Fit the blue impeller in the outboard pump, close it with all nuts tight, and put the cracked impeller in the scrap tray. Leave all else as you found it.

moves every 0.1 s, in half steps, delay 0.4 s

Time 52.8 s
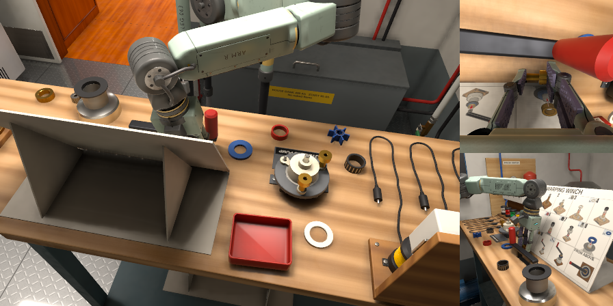C550 R485637364521597509598479492034e552575401

R497452491500498500500
R510452489500492500500
R528456490500486500500
R554462488500476500500
R571472489500464500500
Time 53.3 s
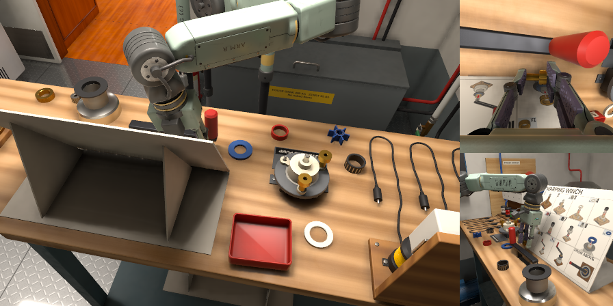C550 R484630362521597509598479492034e550571401

R575480490500448500500
R570486493501434498500
R560494496501420498500e524484537
R556498497500406500500e523482539
R552502496500400500500
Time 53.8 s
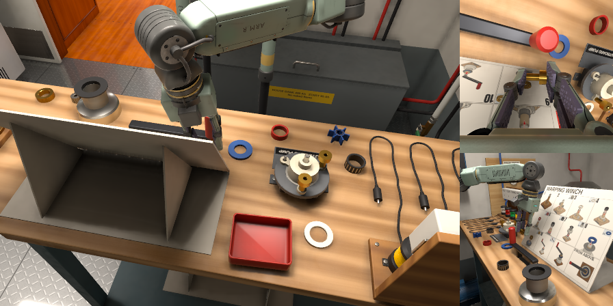C550 R494621360519597512598480509034e554568406

R549502497500398500500
R543506497501400498500
R537510495499400497500
R525520493498402499500e527516534
R513528494500408500500e528524530
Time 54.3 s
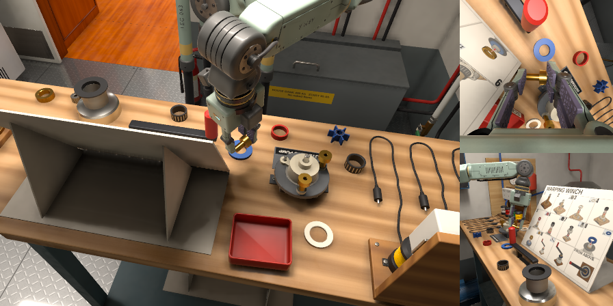C550 R510619358504597523560479577034e562565418

R506538494500426500500e523526520
R502542494500444500500e523536514
R499546496500470500500e518542504
R499546497500488500500
R498540499
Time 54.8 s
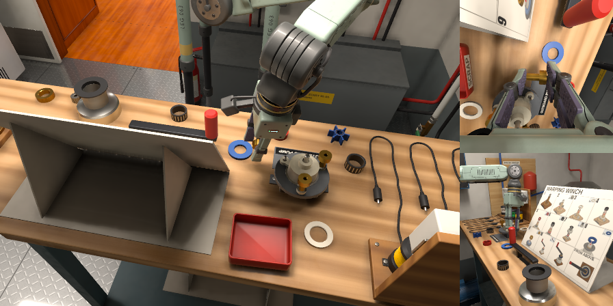C550 R517624357486597519482479596034e568567426

R498530499
R500518500
R500512500
hold
R500502500500500500510
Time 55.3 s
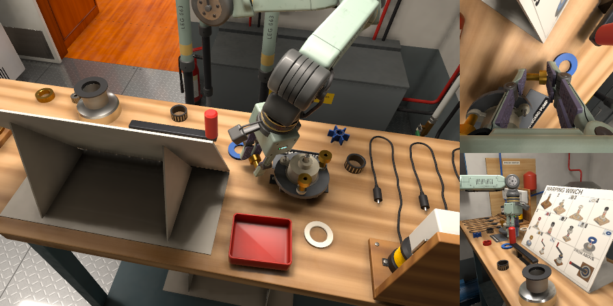C550 R517634356483597515464479591034e571574426

R500500500
hold
hold
R500498500
R500490500
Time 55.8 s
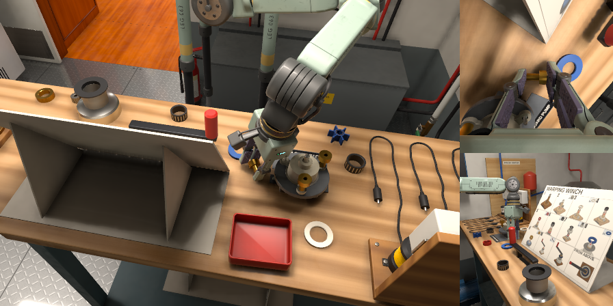C550 R517637356483597515464479591038e571575426

R500480500500498500500
R500470500499492496500
R501464503497482491496
R501468504494462481500e498474514
R499478508488442473500e503488516
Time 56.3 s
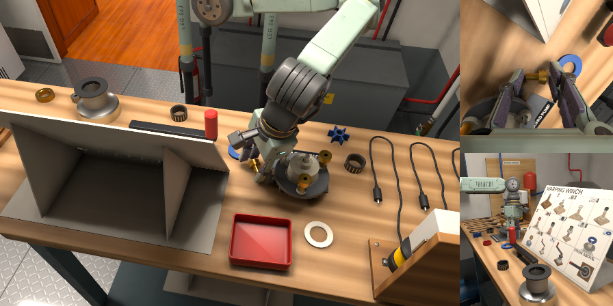C550 R517636356483597515464479591044e571574426

R499488508480426470500e509500518
R499492508473420472500e510498522
R499494508468418481500e513510523
R500496506462420488500e512502529
R500498506457420497500
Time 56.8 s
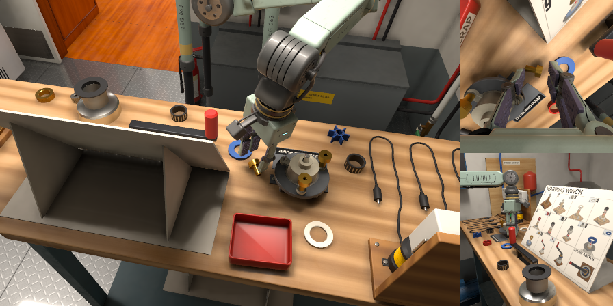C550 R517629357495600505435493576040e571570429

R499500508454424504500e507484542
R499504508452426512500e514496547
R500508506455434517500
R498508506465452518500
R499504504477468513500
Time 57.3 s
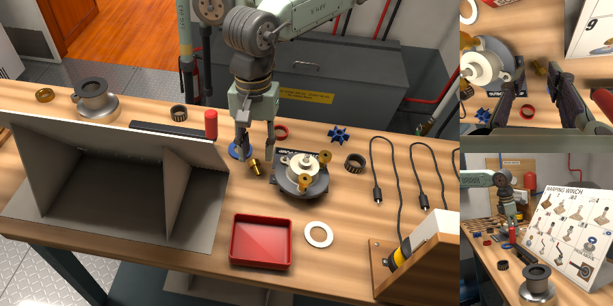C550 R517628359513596475402517513040e574568438

R499502502487484508500
hold
hold
hold
R500504500
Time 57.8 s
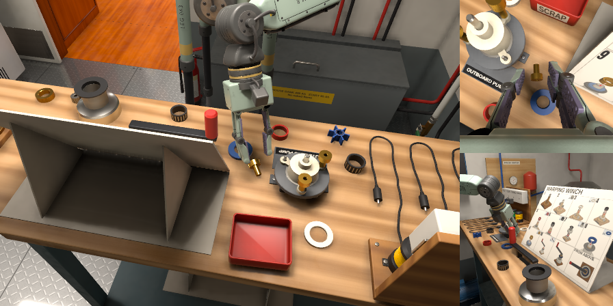C550 R517629360517587454405502468040e577570444

R500512500503500499500
R498522499
R498528499
R500528500
R500524500
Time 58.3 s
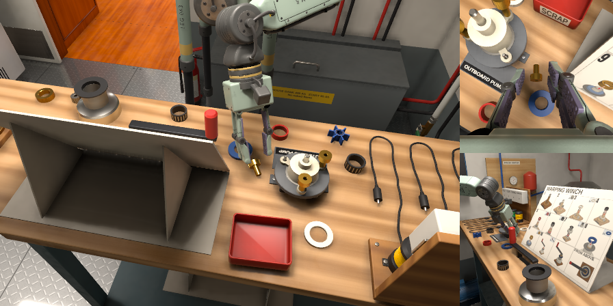C550 R517630360517587453406500465040e577571445

R500518500500502500500
R500510500
hold
hold
R500500500500500500460
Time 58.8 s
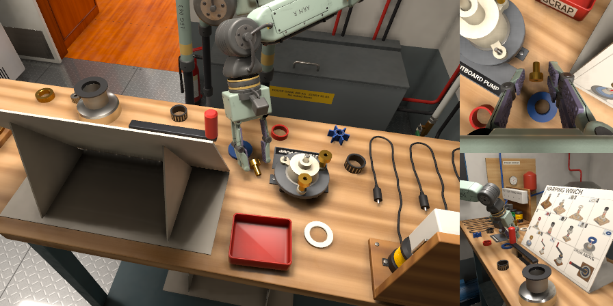C550 R517636360517587454406500466040e578573443

hold
hold
hold
hold
hold
hold
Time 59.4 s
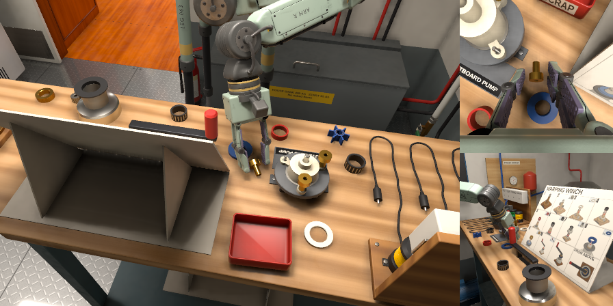C550 R517637360517587453406500466036e578574443

hold
hold
hold
R500492500
R500482500500498500500
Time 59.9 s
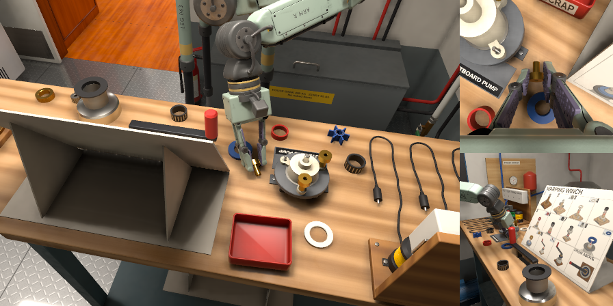C550 R517637360517587453406500466023e578574443

R501468503504494501500
R503462503509490505500
R506466506517480507500
R508478509524468512500
R509486511529462516500
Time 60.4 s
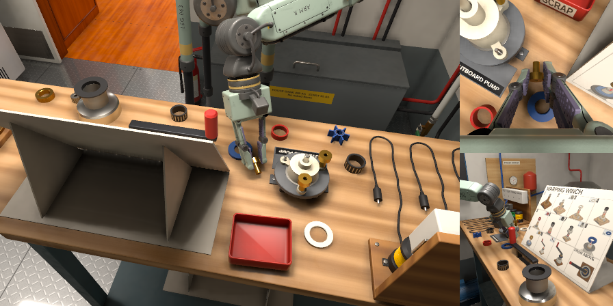C550 R517633360518587454407500465022e577572443

R510492514529460520500
R512494514528456524500
R510496514527456526500
R510496514527456528500
R510498514526456529500
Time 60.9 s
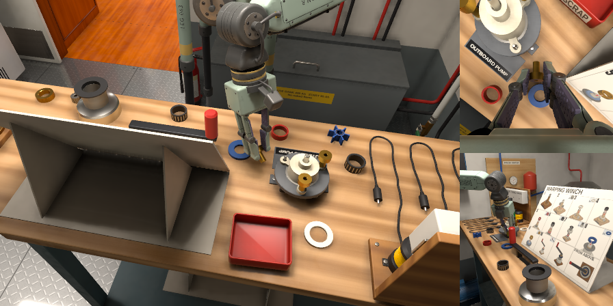C550 R519628363516596478419500441022e574568439

R510500514521454532500
R508504513519454533500
R508506513516456537500
R509508511514456536500
R509508511510458535500
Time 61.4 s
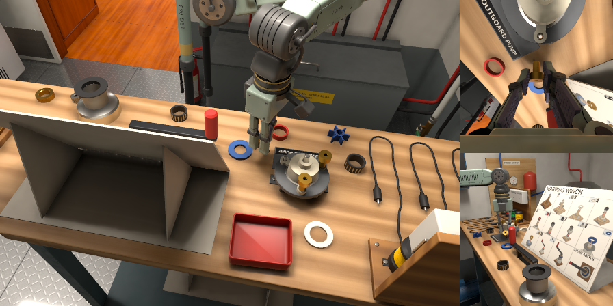C550 R521627366495600503448500415022e576572439

R509508511508460534500
R510508509503460535500
R510510509501460536500
R508512509500462534500
R506512508498464533500
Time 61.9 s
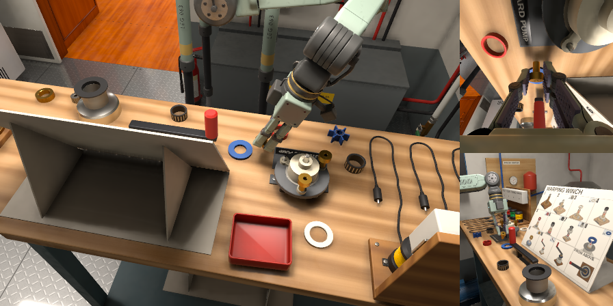C550 R524629369462592506484500401022e581582449

R506510508495464530500
R508510509493466527500
R506508506495476522500e497550554
R505506504497484516500e497536535
hold
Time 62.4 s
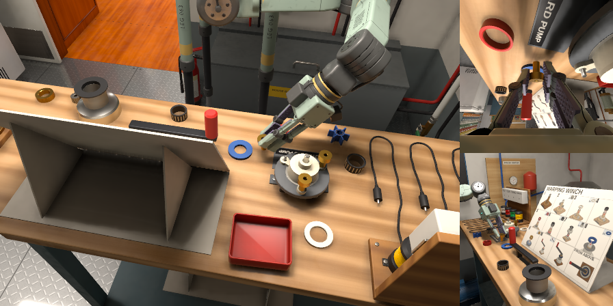C550 R525632371439579491515500401022e584593462

hold
hold
hold
R500504500500498500500
R500506500
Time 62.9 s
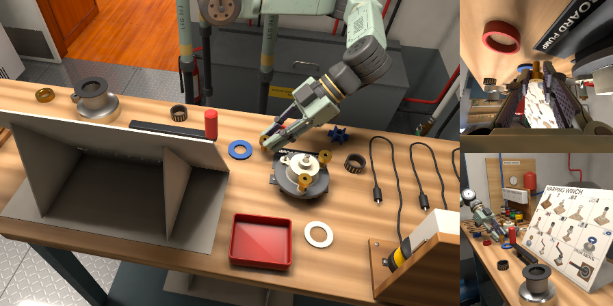C550 R527633372431569478530500405022e584603474

R500510500
R500512500
R500510500
R502506501
hold
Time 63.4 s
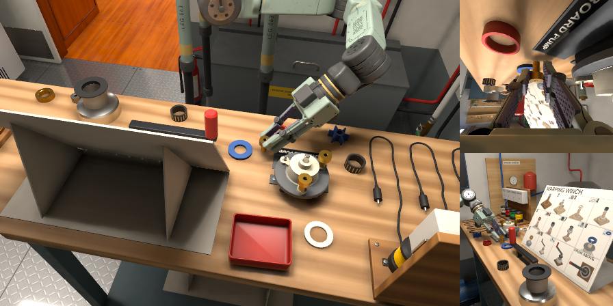C550 R527634372431569478531500405022e584603474

R500502500498500499516
hold
hold
hold
R499500502
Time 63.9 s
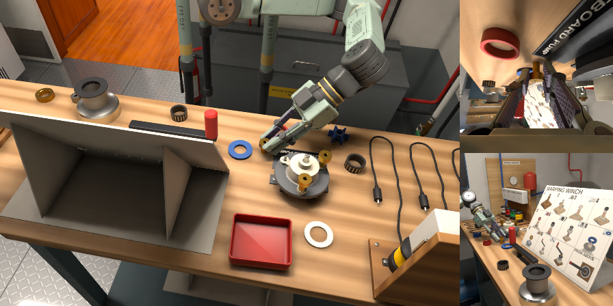C550 R527635372431569478531500405022e584604474

hold
hold
hold
R500490500502500501500
R500480500
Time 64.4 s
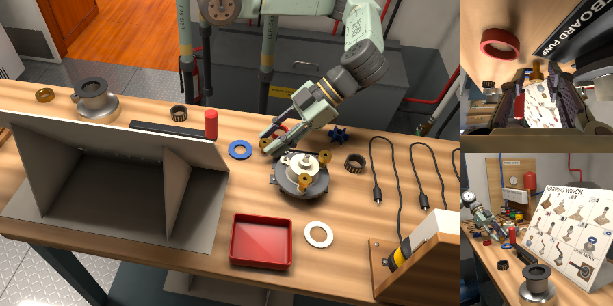C550 R527636372432569477531499405039e584604475

R500462500
R501450498499502497500
R503444497492510493500
R506450496479524487492e502492482
R509462492461546477500
R514474488447566468500
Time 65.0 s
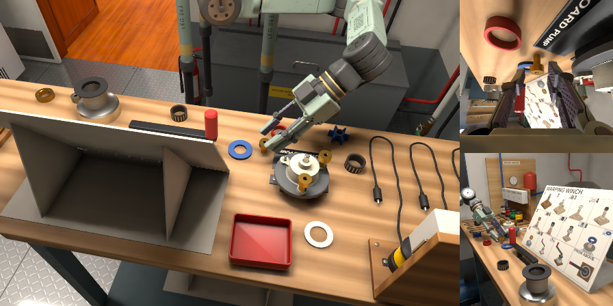C550 R527629372432570478531500405039e584600474

R518482485439580461500
R518484485437586461500
R518484485439590461500
R519484485440594459500
R519486485443594461500
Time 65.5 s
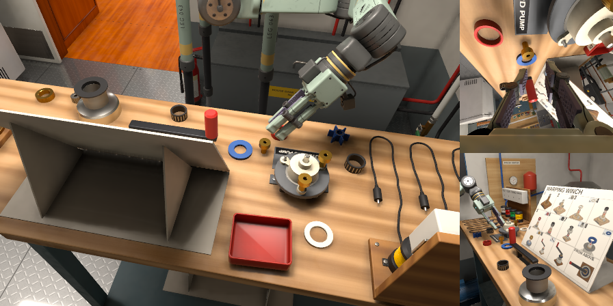C550 R529620370438576480485463408031e585601467

R518486485447596462500
R518484485450598465500
R518484485452600466500e495482463
R519484485456602467500e498450480
R519484485459604466500e497434489
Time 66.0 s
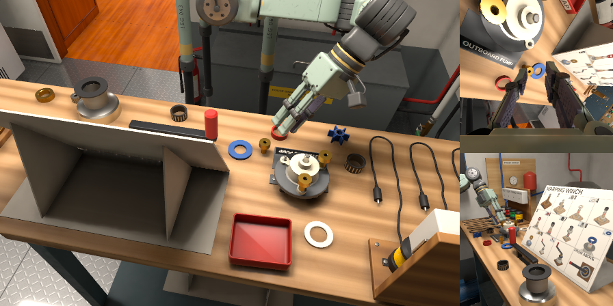C550 R534616367449585483421447468031e584603457

R519484485462604469500e494438486
R518484485464606469500e492438487
R518486485467608471500e490438486
R519490485469610471500e490448486
R519496485475610473500e488456484
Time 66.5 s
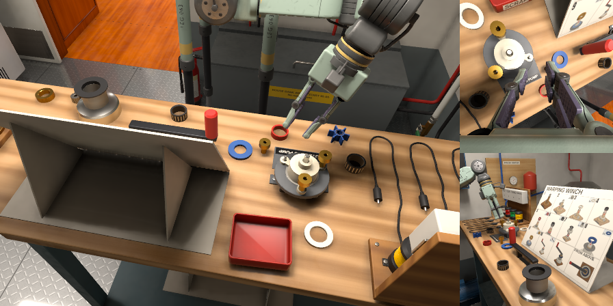C550 R539612362464592488430481569030e583593449

R519498485479612474500e487456483
R518498485481614475500e488468479
R519498485485612476500e487464483
R519500485487614477500e488474479
R519502485490614478500e487474481
